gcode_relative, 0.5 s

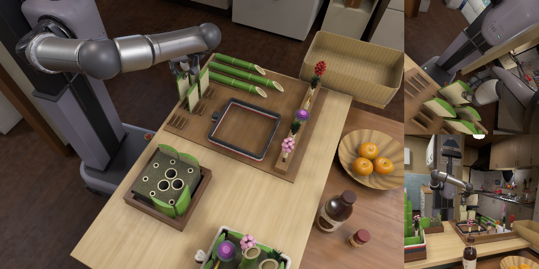R 395 9 150, 0 1 -100, -99 15 0, 6, tips 12 29 104, 20 48 105, 5 48 105, -9 34 51. Base. Camera 720 -624 851, -22 52 -83, 94 33 -4

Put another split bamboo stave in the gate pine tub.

G91 G1 X4.1 Y-62.6 Z51.1 A-0.2 B0.2 C16.6 S0.0
M100 (ring) 0.0 1.0 -1.7
